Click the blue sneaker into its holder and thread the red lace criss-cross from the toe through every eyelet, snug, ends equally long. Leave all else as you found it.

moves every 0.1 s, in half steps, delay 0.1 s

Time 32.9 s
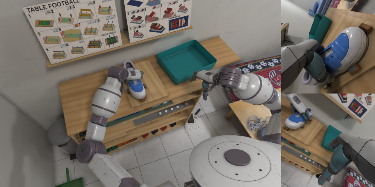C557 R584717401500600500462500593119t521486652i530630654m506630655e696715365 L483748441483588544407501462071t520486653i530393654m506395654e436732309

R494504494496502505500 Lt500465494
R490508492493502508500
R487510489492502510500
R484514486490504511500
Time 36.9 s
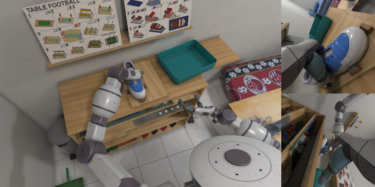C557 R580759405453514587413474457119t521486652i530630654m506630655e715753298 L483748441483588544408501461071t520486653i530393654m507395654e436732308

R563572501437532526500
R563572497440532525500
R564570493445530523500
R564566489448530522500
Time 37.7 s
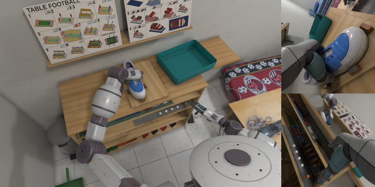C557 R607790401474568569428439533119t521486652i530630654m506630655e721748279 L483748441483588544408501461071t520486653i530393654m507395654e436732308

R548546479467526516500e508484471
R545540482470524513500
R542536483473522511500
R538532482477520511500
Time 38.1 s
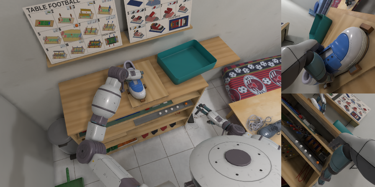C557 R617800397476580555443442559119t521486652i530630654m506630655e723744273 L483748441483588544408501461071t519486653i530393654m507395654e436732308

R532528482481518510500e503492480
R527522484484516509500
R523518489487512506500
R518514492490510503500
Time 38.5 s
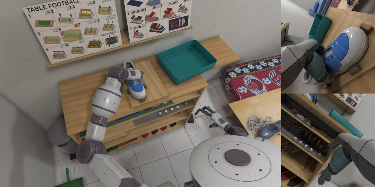C557 R624806393476585547456448573119t521486652i530630654m506630655e724742269 L483748441483588544408501461071t520486653i530393654m507395654e436732308

R511508493493506502500
R506504494
hold
R501500498500500500500
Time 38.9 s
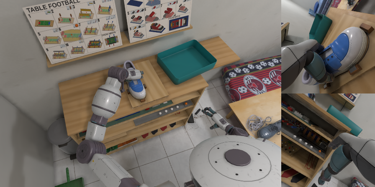C557 R626808392477587544459450576119t521486652i530630654m506630654e724741268 L483748441483588544408501461071t520486653i530393654m507395654e436732308

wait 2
L501492498t498475497i500516500m500509499
Lt499493500i500505500m500503500
L501494498t500501500i500499500m500499500
hold
L499498497i500499500m500499500
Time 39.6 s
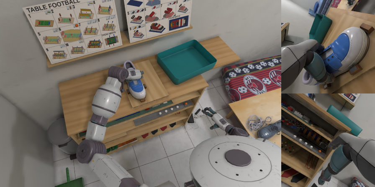C557 R626808392477587544459450577119t521486652i530630654m506630654e724741268 L483748441482588544408501461075t520488653i531392655m507394655e436732309

L499504497t499500500i500499500m500499500
Lt500503500i500497500m500497500
L500506500t501508500i500494500m500493500
Lt502511500i499490500m499490500
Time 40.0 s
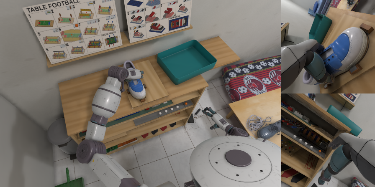C557 R626808392477587544459450576119t521486652i530630654m506630654e724741268 L483748441482588544408500462079t519490653i530389655m507392655e436732309

L500498500t501511500i499490500m499489500
L503464491t501510500i499492501m499490500e491480501
L507430479i500495500e484466503
L512410472i500499500m500498500e482462502
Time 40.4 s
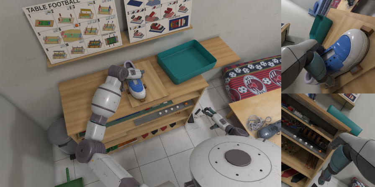C557 R626808392477587544459450576119t521486652i530630654m506630654e724741268 L484743440482588544408500462106t521504653i530376655m506379655e436730309

L518420466498498499500m500501500e485468501
L535442451494490494500
L551468433491482490500i501494498
L568494416488476487500
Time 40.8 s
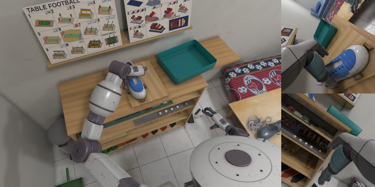C557 R626808392477587544459450576119t521486652i530630654m506630654e724741268 L489729431482590541410501457105t521506653i529382657m506378655e432724308

L577504404486472485500
L581510399485470484500
L581512399485470484500i500494498
L583512400485470484500
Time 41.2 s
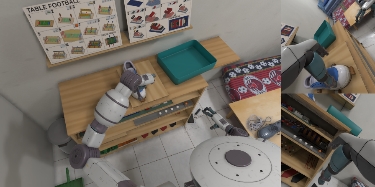C557 R626808392477587544459450576119t521486652i530630654m506630654e724741268 L505730410484595529421505439106t521506653i530380657m506378655e430729302

L581512399485470484500e503522486
L580512401485470484500
L581516406485472484500
L583530422486474485500
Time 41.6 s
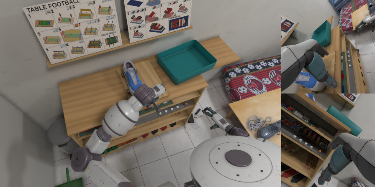C557 R626808392477587544459450576119t521486652i530630654m506630654e724741268 L522732388490598516437506423106t521506653i530380656m506378655e431734300

L584544443490476486500
L586566473493480489500
L588582498496484492500
L590594511498486493500
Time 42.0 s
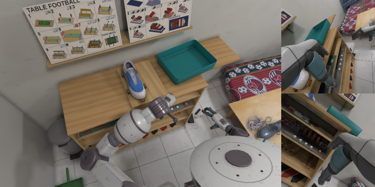C557 R626808392477587544459450576119t521486652i530630654m506630654e724741268 L540743378498600509451507413106t521506653i530380656m506378655e439744302

L588598517501486492500e565566508
L579602516501484492500
L570604512503484492500
L555612507508482494500
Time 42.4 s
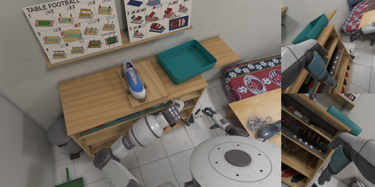C557 R626808392477587544459450577119t521486652i530630654m506630654e724741268 L558764381502600508462508408106t521506653i530380656m506378655e452758304

L541618504514480497500e540574442
L532622501517480495500i500495498e535570432
L528624499518480496500i500495498e537568426
L525626501518478498500i500495498e544568424
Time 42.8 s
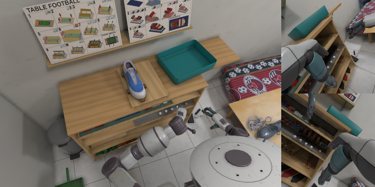C557 R626808392477587544459450576119t521486652i530630654m506630654e724741268 L567788382505599516476517404106t521506653i530380656m506378655e462773294

L525618501516480497500i500495498e546560431
L515576499511488500500
L504530499
hold
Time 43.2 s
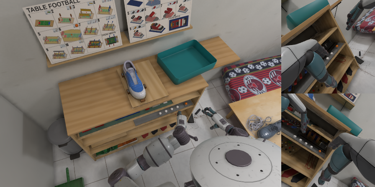C557 R626808392477587544459450576119t521486652i530630654m506630655e724741268 L571807383503597525488526404105t521506653i529380656m506379655e471785281

L498502499500500500500
hold
Rt522511503i501509497m500504500
Rt559547496i503525488m500520496
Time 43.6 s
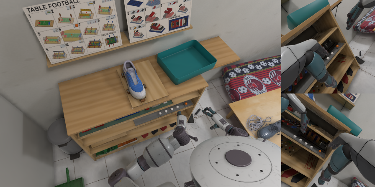C557 R626808392477587544459450576119t522486652i530630654m506630655e724741268 L571807383503597526488526404105t521506653i529380656m506379655e471785281

Rt573584475i505534479m500536489
Rt548607450i507539469m501547477
Rt497600443i505524478m501532482
Rt475564461m500518487
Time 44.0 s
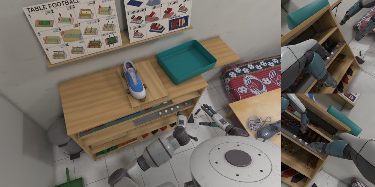C557 R626808392477587544459450576070t602581620i536670628m506674639e724741268 L571807383503597526488526404105t521506653i529380656m506379655e471785281

Rt481525486i500502498m500508492
Rt493501502i496492509m499497502
Rt495483513i489455531m499455523
Rt484467516i488416536m500394510
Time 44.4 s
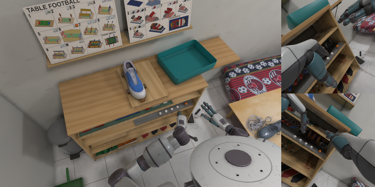C557 R626808392477587544459450576033t578622596i535671627m506682633e724741268 L571807383503597526488526404105t521506653i529380656m506379655e471785281

Rt470452509i493404522m502384466
Rt460449494i499425502m503420444
Rt471464490i501462495
Rt482479493
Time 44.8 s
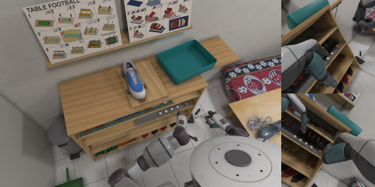C557 R626808392477587544459450576000t544570606i525567656m508557605e724741268 L571807383503597526488526404105t521506653i529380656m506379655e471785281

Rt493494495i501496499m501498492
Rt498498499m500500495
Rt498498498i500497499m500500496 Li499496498m500508499
Ri500501500 Lt500503500i496494498m500534490
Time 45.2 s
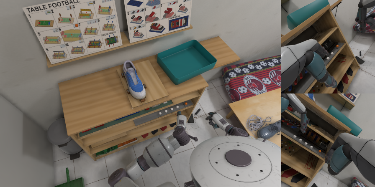C557 R626808392477587544459450576000t532556602i526562654m508554594e724741268 L571807383503597526488526404105t521506653i529381656m506379655e471785281

Ri500501500 Lt500506499i494491497m501559465
Ri500498500 Lt501507498i494490496m502555446
Ri500498500 Lm502531455
Rt499500500 Lt500503499
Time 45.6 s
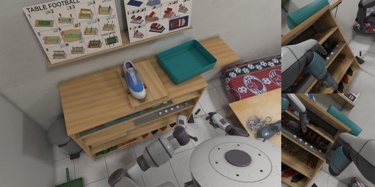C557 R626808392477587544459450576000t530555600i526561654m508554593e724741268 L571807383503597526488526404083t521511652i523374654m508442611e471785281

Ri500498499 Lm501503491
Ri500499500 Lm500500494
Lm500500495
hold
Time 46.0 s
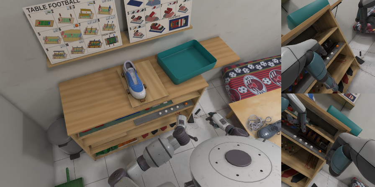C557 R626808392477587544459450576000t529554600i526560654m508554593e724741268 L571807383503597526488526404082t521514652i522376654m508446594e471785281

R500502500 L500502500
R501508498e494514492 L500508500e500508500
R501518498e492526487 L500518500e500518500
R501528498e490536486 L500528500e500530500
R502536501e491544488 L500536500e500540500
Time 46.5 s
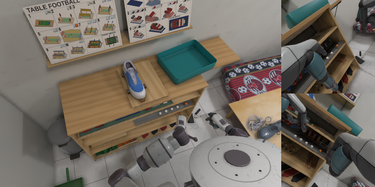C557 R626810392477587544459450577000t529554600i526560654m508554593e723744267 L571809383503597525488526404082t521514652i522376654m508446593e471787281

R500544500e489550490 L500544500e500548500
R500550500e487556489 L500552500e501552498
R499554502500500500500e485558488 L500556500e503554497
R500552500e486554491 L501554498498500499500e503554499
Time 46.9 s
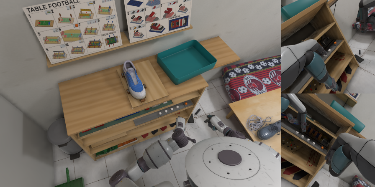C557 R626819391477587544459450577000t529554600i526560654m508554593e721754264 L571818383503597526488526404082t521514652i522376654m508446593e471796280

R500548500e492548493 L502546501e502552501
R500544500e493544495 L502542501e501550503
R500540500e493542495 L500540500e499550504
R500542500e493544495 L500542500e499550504
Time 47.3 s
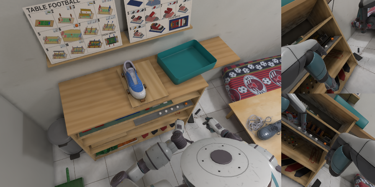C557 R626830392477587544459450577000t529554600i526560654m508554593e719764263 L571829383504597525488525404082t521514652i522376654m508446593e471807280

R500542500e493542495 L500542500e499552504
R500542500e493544495 L500544500e499552502
R500540500e493542495 L500542500e499552504
R500540500e495542496 L500540500e501552504
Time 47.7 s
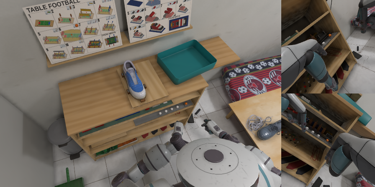C557 R626839392477587544459451577000t529554600i526560654m508554593e718773262 L571838383504597525488525404082t521514652i522376654m508446593e471818281

R499542502e492544497 L502542501e501554504
R499542502e493544495 L500542500e501554504
R500542500e493544495 L500542500e501554504
R500542500e493542495 L499542502e501552504
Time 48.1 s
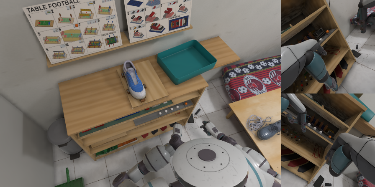C557 R626847392477587544459451577000t529554600i526560654m508554593e716782261 L571847383504597525488525404082t521514652i522376654m508446593e471829282

R500540500e493540495 L499540502e500550506
R499540502e493540495 L499538502e498550506
R500540500e493540495 L500538500e500550506
R500540500e493540495 L500542500e501550504
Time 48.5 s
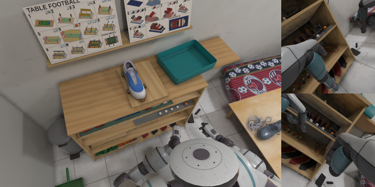C557 R626856392477587544459451577000t529554600i526560654m508554593e715791260 L571855383504597525488525404082t521514652i522376654m508446593e471840283

R500540500e493540495 L500542500e499548504
R499540502e491540495 L500540500502500501500e499546504
R499540502e491540495 L500538500e499544502
R500538500e491538495 L500538500e499542502
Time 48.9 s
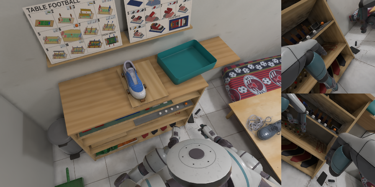C557 R626864392477587544459451577000t529554600i526560654m508554593e713799259 L571864383503597525488525404082t521514652i522376654m508446593e471850284

R500536500e491536495 L500538500e499538504
R500532500e493532495 L500532500e499534504
R500524500e495526496 L500524500e499526502
R500514500e495516496 L500514500e500516500
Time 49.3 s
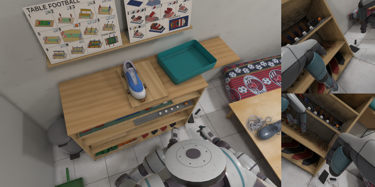C557 R626872392477587544459450577000t529554600i526560654m508554593e712807258 L571871383503597526488526404082t521514652i522376654m508446593e471858285

R500506500e497508497 L500508500e500506500
Re499502497
R500502500e500500500
L500500500
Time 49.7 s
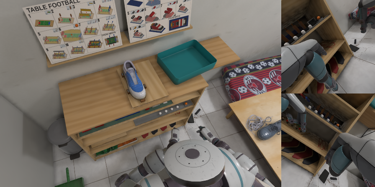C557 R626874392477587544459450577000t529554600i526560654m508554593e711809258 L571873383503597526488526404082t521514652i522376654m508446593e471860285

hold
hold
Lt500498501i499500500
Lt500491502i499504500
Lt500487501i499507500
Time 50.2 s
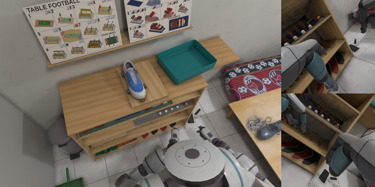C557 R626874392477587544459450577000t529554600i526560654m508554593e711809258 L571873383503597526488526404082t521513652i522376655m508446593e471860285

Lt500486501i500509500
Lt500489500i500510500
Lt500490500i500510500
Lt500490500i500511498
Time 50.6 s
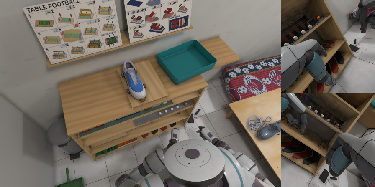C557 R626874392477587544459450577000t529554600i526560654m508554593e711809258 L571873383503597526488526404061t521498653i521386655m508446593e471860285

Lt500490496i500510492
Lt501490489i502510487
Lt502490485i503509484
Lt502492485i503509488
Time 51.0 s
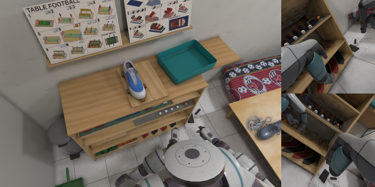C557 R626874392477587544459450577000t529554600i526560654m508554593e711809258 L571873383503597526488526404040t522485650i522402647m508446593e471860285

Lt502494489i502509493
Lt500493494i501510498
Lt500491498i501510500
Lt500491499i501510500
